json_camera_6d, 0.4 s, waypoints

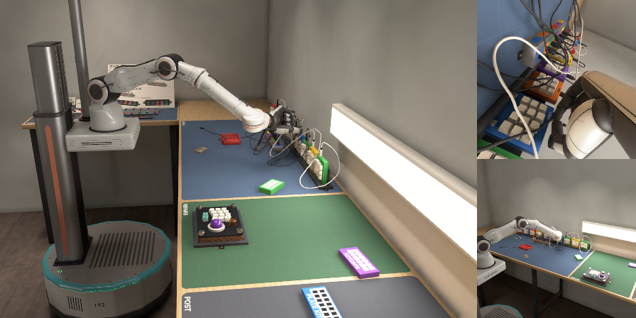R 283 -128 1905, 95 22 21, -13 -35 93, 0, tips 22 55 155, 26 76 158, 10 64 89, -14 61 79, -31 60 72. Base. Camera 659, 1 -94 -35
{"arm": {"position": [0.283, -0.128, 1.905], "rotation": [-0.276, 0.911, 0.306, -0.126, -0.350, 0.928], "gripper": 0.000, "thumb": [0.022, 0.055, 0.155], "index": [0.026, 0.076, 0.158], "middle": [0.010, 0.064, 0.089], "ring": [-0.014, 0.061, 0.079], "little": [-0.031, 0.060, 0.072]}, "base": [0.000, 0.000, 0.000]}

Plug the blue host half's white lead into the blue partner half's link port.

{"arm": {"position": [0.283, -0.129, 1.905], "rotation": [-0.279, 0.912, 0.301, -0.127, -0.345, 0.930], "gripper": 0.004, "thumb": [0.025, 0.048, 0.155], "index": [0.025, 0.086, 0.157], "middle": [0.009, 0.062, 0.105], "ring": [-0.014, 0.057, 0.092], "little": [-0.030, 0.056, 0.084]}, "base": [0.000, 0.000, 0.000]}
